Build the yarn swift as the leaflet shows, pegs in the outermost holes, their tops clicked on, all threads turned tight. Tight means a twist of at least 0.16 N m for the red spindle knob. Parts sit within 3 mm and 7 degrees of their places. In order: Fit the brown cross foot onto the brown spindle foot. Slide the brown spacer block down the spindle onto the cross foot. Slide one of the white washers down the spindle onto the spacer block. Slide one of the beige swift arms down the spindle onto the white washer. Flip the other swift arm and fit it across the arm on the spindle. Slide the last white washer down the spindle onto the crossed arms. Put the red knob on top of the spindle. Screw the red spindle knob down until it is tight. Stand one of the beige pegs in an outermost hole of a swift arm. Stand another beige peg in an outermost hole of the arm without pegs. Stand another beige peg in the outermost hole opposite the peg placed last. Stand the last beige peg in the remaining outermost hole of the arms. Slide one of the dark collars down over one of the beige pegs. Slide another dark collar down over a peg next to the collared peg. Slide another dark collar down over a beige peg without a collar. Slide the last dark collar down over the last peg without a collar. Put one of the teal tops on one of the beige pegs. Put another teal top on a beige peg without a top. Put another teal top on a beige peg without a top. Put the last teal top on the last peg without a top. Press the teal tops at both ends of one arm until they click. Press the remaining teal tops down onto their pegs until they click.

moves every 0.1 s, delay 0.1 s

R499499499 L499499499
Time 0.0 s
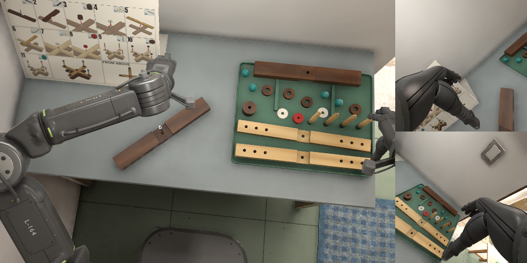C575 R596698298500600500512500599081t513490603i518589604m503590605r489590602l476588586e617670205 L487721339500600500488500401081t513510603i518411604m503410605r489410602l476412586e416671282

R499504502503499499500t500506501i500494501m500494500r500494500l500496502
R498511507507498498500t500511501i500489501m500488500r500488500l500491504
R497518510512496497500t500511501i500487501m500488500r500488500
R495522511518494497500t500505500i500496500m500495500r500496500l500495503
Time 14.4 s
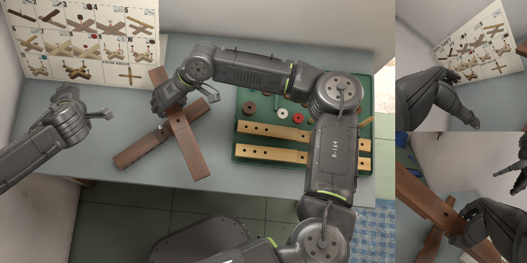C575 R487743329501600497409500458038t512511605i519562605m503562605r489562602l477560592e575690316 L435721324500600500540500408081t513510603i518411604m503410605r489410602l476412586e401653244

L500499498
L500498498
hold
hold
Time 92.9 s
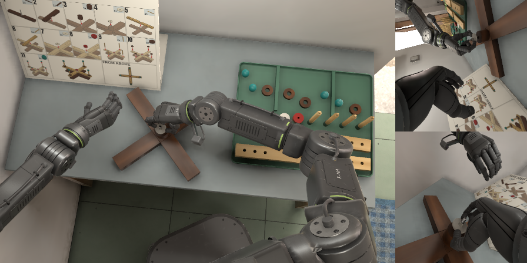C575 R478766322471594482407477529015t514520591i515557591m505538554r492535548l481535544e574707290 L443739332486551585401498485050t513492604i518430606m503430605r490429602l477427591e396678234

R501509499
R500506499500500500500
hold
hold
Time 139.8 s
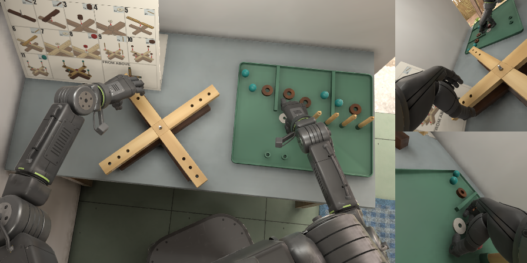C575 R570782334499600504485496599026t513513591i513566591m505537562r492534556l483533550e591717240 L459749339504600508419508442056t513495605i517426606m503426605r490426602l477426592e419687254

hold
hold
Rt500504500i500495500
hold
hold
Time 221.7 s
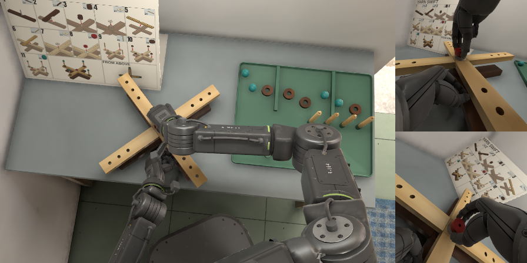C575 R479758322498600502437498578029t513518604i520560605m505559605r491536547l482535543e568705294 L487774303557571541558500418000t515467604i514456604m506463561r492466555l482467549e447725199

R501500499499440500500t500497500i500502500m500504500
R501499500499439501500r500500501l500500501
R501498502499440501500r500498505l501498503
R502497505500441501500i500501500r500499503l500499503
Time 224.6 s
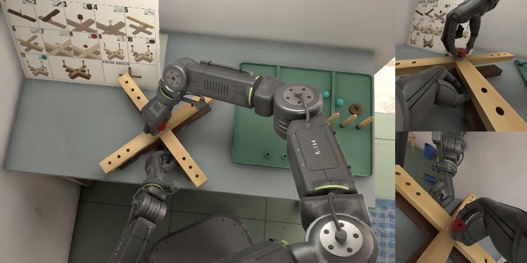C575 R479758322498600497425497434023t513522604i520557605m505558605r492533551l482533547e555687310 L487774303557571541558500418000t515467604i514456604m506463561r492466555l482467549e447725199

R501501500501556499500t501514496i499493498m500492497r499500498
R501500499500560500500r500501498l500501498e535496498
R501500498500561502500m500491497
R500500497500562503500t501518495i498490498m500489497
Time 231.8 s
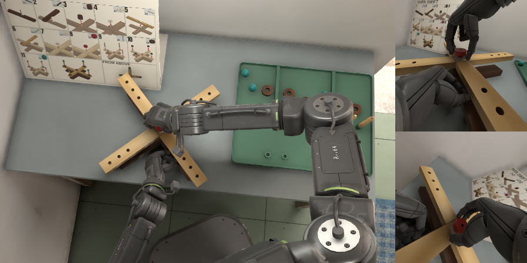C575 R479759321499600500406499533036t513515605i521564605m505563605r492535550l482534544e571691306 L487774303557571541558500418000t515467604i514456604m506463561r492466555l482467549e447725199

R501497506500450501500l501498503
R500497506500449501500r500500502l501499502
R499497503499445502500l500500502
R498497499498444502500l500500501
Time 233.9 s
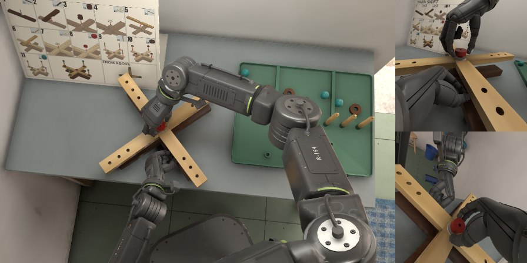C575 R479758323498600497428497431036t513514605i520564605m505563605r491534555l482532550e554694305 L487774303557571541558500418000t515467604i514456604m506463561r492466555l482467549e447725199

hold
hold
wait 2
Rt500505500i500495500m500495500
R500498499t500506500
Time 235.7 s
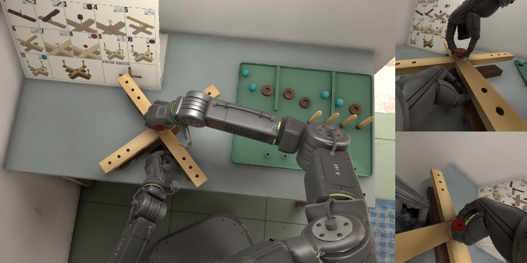C575 R479758322499600499405499531023t512522604i520557605m504557605r492534550l482533545e571706292 L487774303557571541558500418000t515467604i514456604m506463561r492466555l482467549e447725199

R500498500502562501500t504516496i498492498m500493498r500501498
R500499500502554500500t504513496i499493498m501494498
R500499499502538500500t503511497i499494498m501495498r500501499l500501499
R500499499t503510498i499495499m500496499r500501499
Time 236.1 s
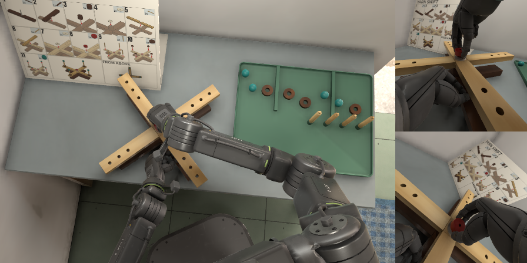C575 R479758323497600501444498583024t512521604i520557605m505557605r492535548l482534543e565717278 L487774303557571541558500418000t515467604i514456604m506463561r492466555l482467549e447725199

Rt503512498
Rt503516496i499493498m500494498
Ri499492498
Rt503514496
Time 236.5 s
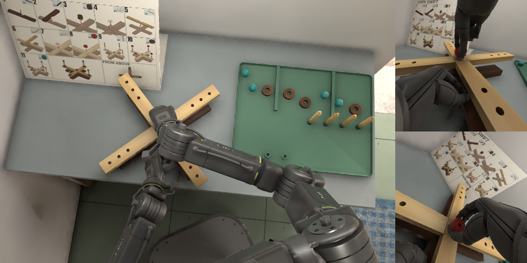C575 R479758322498600502460497592024t512521605i520558606m505557605r492536547l482535543e561719274 L487774303557571541558500418000t515467604i514456604m506463561r492466555l482467549e447725199

Rt503513497i499493498
hold
Rt503512497m500494498
R499498499
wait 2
R499499499500496500500t502510498i499495499m500496499
R499499499500489500500t501504500i500498500m500499500
R499499500500477500500t500499500i500501500m500501500
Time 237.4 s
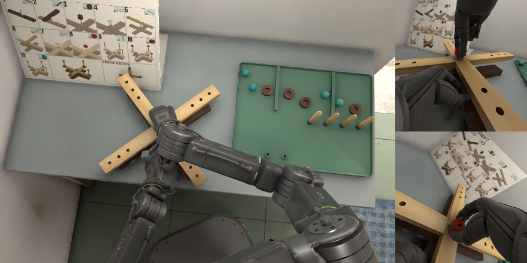C575 R479758322498600502459497591024t513520605i520557605m506557605r492536547l482535543e560719274 L487774303557571541558500418000t515467604i514456604m506463561r492466555l482467549e447725199

R500499500500464500500t500499500i500501500m500501500
R500499499500453500500t500498500i500502500m500502500
R501499499499445500500t500498500i500503500m500502500
R501500500499441500500t500496500i500505500m500505500r500499501l500500501
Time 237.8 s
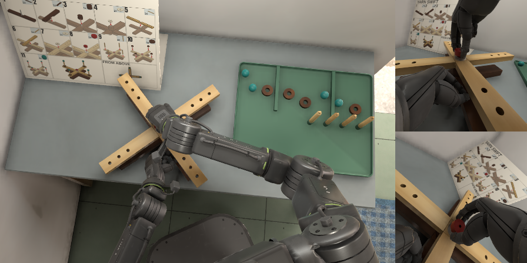C575 R478758322498600502433497574028t513518605i520559606m505559606r492536547l482535543e566715280 L487774303557571541558500418000t515467604i514456604m506463561r492466555l482467549e447725199

R502500501499439501500r500499504
R502499502499439501500t500498500r500499503l500498504
R502498502499439501500r500499505l500499503
R501498502499439501500r500499504l501499505
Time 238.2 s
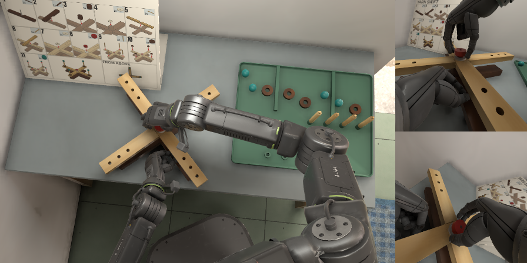C575 R478758322499600500402499520037t513514605i520564606m505564606r492535550l482534544e571704294 L487774303557571541558500418000t515467604i514456604m506463561r492466555l482467549e447725199

R501498502499439501500r500499504
R500497501499442502500r500500502l501499502
R499497500499449502500t500501500l500500501
R499498499499464501500r500500501l500500501
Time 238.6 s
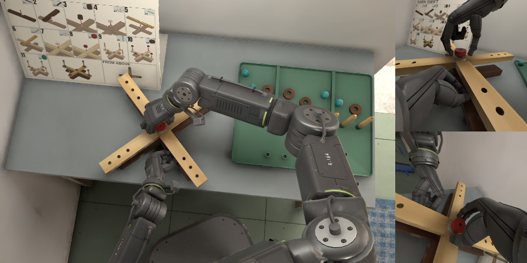C575 R479758323499600499410499457037t513514605i520564606m505564606r492534555l482533549e562698302 L487774303557571541558500418000t515467604i514456604m506463561r492466555l482467549e447725199

hold
hold
R501499499
hold
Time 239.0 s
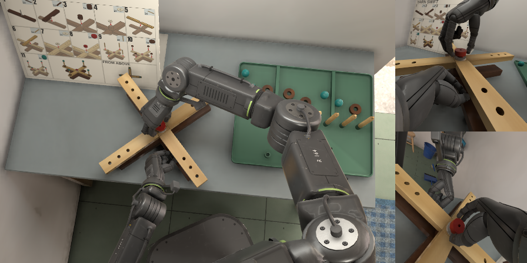C575 R478758323498600498427497432036t513515605i520564606m505564606r492534556l482533550e554696304 L487774303557571541558500418000t515467604i514456604m506463561r492466555l482467549e447725199

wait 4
R501500500
hold
hold
hold
R500501499t500504500i500496500m500496500
Rt500506500i500494500m500494500
R500501499t500506500i500494500m500494500
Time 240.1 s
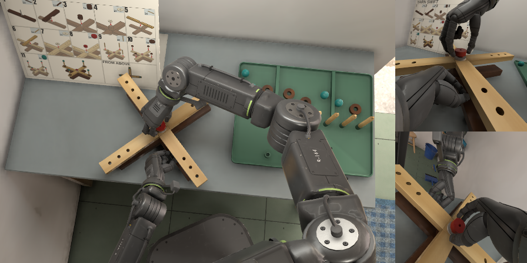C575 R479758323499600498427497432035t513516605i520563606m505563606r492534556l482533550e554696304 L487774303557571541558500418000t515467604i514456604m506463561r492466555l482467549e447725199

R500500499500501500500t500506500i500494500m500494500
R500500500500509500500t501512497i499494499m500494498r500500499l500500499
R501500500500520500500t502524492i498489497m499490495r500500497l500500498
R501500500500538500500t503527489i498488495m499488494
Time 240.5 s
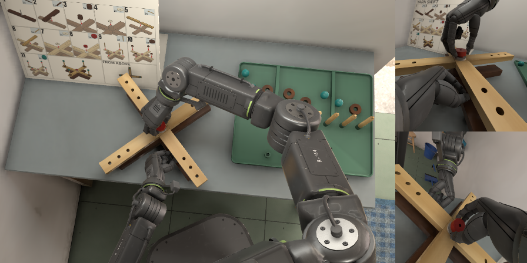C575 R478758322499600498426497433025t513520605i520558606m506558606r492534555l482533550e555696304 L487774303557571541558500418000t515467604i514456604m506463561r492466555l482467549e447725199

R501500499500552500500t502523491i499489496m499489495l501500498
R501500499500562500500t502521493r500500498l501500498
R500499499500566501500t502525490i498487496m500486495r500500498
R499499498500568502500t502527489i497486496m500485494r500500498l500500498
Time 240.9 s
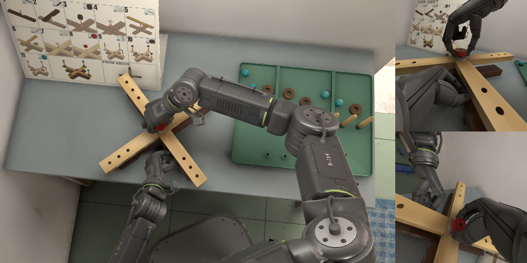C575 R479758323500600499404499473023t513522604i521558605m505558605r492534552l483533547e566699301 L487774303557571541558500418000t515467604i514456604m506463561r492466555l482467549e447725199

R499499499501567502500m500486495r500500498l500500498
R499498499501562502500t502526490r500500498
R500498500502555502500
R500498501502545501500t503525490i499487496m500487495r500501498l500501499
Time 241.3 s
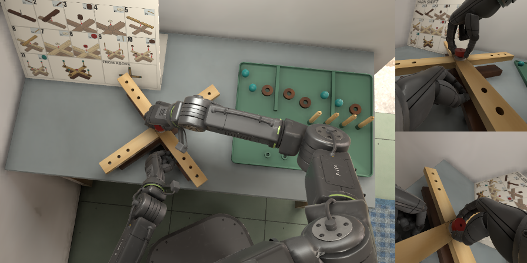C575 R479758322499600499409499541023t512522604i519557605m505558605r492533550l483533545e571706292 L487774303557571541558500418000t515467604i514456604m506463561r492466555l482467549e447725199

R500499501501537501500
R500499501501531500500t503524491i499488496l500501499
R500499500501527500500
R500499500501526500500t502523492i498489497m499488496r499501499l500501499
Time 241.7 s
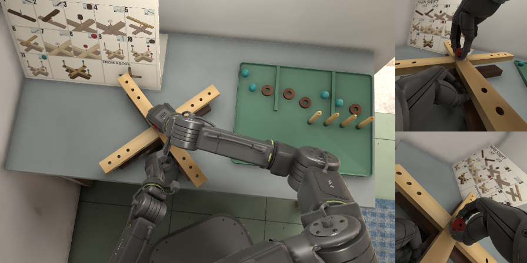C575 R479758322497600501435498576023t513522604i521557605m505558605r492534548l482534544e567714282 L487774303557571541558500418000t515467604i514456604m506463561r492466555l482467549e447725199

R500499500501524500500
R500499500501518500500
R501499500t502522492i498490497m500489496r500501499
hold
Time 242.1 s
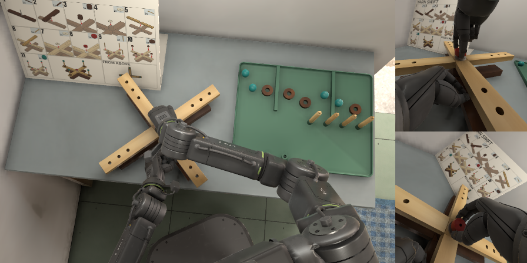C575 R478758322497600502457497590023t513522604i521557605m505558605r491535547l482535543e562717277 L487774303557571541558500418000t515467604i514456604m506463561r492466555l482467549e447725199

hold
Rt501521493m500490496
hold
R501499500500499500500t501516495i499493498m500492497
R500499500500495500500t500506499i499498499m500497499
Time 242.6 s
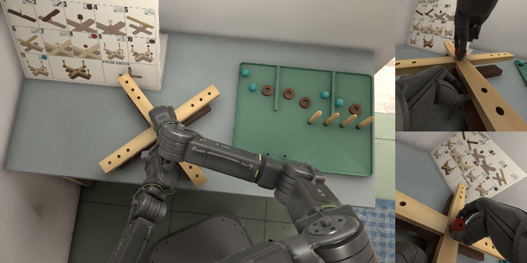C575 R479758322498600502460497592023t513522604i520557605m505558605r492536547l482535543e561718276 L487774303557571541558500418000t515467604i514456604m506463561r492466555l482467549e447725199

R500499500500489500500t500499500i500501500m500501500
R500499499500476499500t500499500i500501500
R501499499500464500500t500499500i500502500m500502500
R501500500500452500500t500499500i500503500m500503500
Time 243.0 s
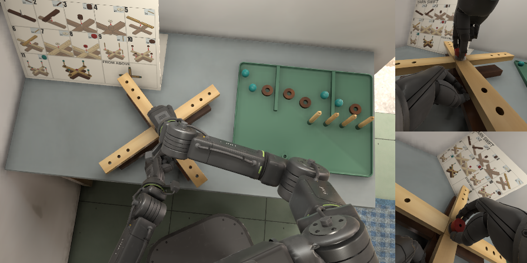C575 R478758322498600502448497585027t514519604i520558605m505559605r492536547l482535543e563717278 L487774303557571541558500418000t515467604i514456604m506463561r492466555l482467549e447725199

R501500500499445500500t499495500i500505500m500505500r500499501l500499501
R501500500499440500500t499495499i500503500m500503500r500497503
R502499500499439500500i500502500r500499505l500498504
R502499501499438501500t499499500r500499504l500499503
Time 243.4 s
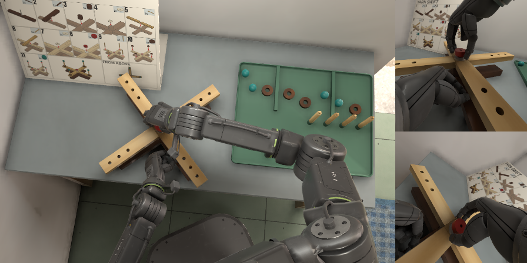C575 R478759322499600501410499543036t513515604i520563605m505563605r492534549l482534544e570709289 L487774304557571541558500418000t515467604i514456604m506463561r492466555l482467549e447725199

R502498502499439501500
R501497502499438502500r500500502l501499502
R500497501499439502500t500501500r500500502l501499502
R499497500499442502500l501499502
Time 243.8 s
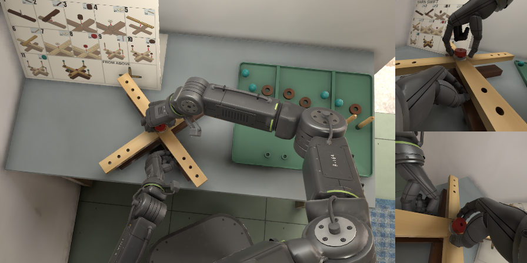C575 R479759322500600499402500480037t512514604i520563605m505563605r492534553l482533547e568698300 L487774304557571541558500418000t515467604i514456604m506463561r492466555l482467549e447725199

R498497499498449502500r500500502
R499497499498464502500l500500501
R499497499499479501500
Rr500500501
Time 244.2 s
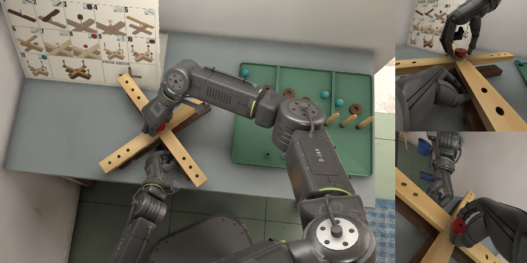C575 R479758323499600498424497435036t512515604i520563605m505563605r492533555l482532549e556695304 L487774304557571541558500418000t515467604i514456604m506463561r492466555l482467549e447725199

R500499499l500501501
hold
hold
Rt500503500i500498500m500497500
Rt500505500i500496500m500495500
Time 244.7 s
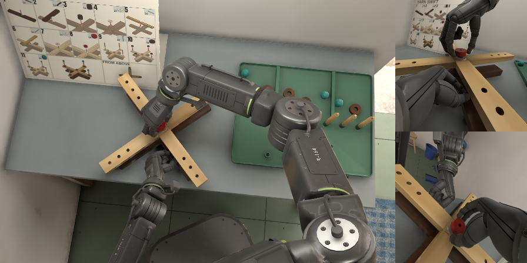C575 R479758323499600498427497431036t512515604i520563605m505563605r492533556l482533550e554695305 L487774303557571541558500418000t515467604i514456604m506463561r492466555l482467549e447725199

Ri500496500m500495500
Rt500504500i500496500m500495500
Rt500499500i500496500m500496500
Ri500496500m500499500
Rt501513497i499496499m500494498r500500499l500500499
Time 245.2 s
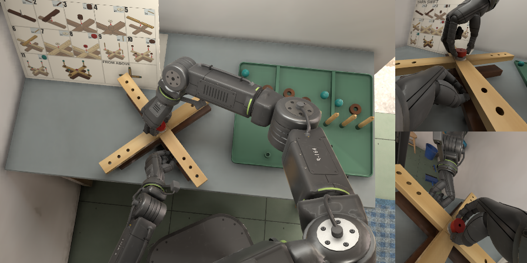C575 R478758322499600498427497431028t512517604i521557605m505557606r492533556l482533550e554695305 L487774303557571541558500418000t515467604i514456604m506463561r492466555l482467549e447725199

R501500500t503527492i498490497m500488495r500500498l500500498
Rt503528490i498488496m499487494r500500497
Rt503524492i498489497m499488495l501500498
Rt503524492i498487496m499486495r500500498l501500498
R500500499500502500500t503525492r500500498
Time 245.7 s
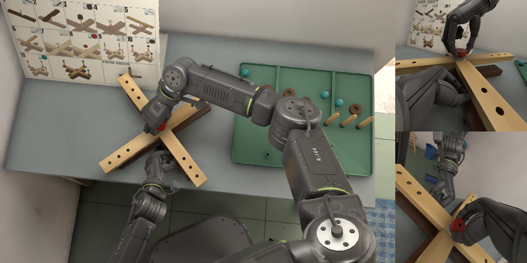C575 R479758323499600498427497431023t512521604i520557605m504556605r492533553l482533548e554695305 L487774303557571541558500418000t515467604i514456604m506463561r492466555l482467549e447725199

R500500499500505500500t503524492m500487495r500500498l500500498
R500500499500511500500t503523493i499488497m501488495r500500498l500500498
R500500499500517500500t502521494i499489497m501489496r500500498
R500500499500522500500t502519494i499490497m500490496r500500498l500500498
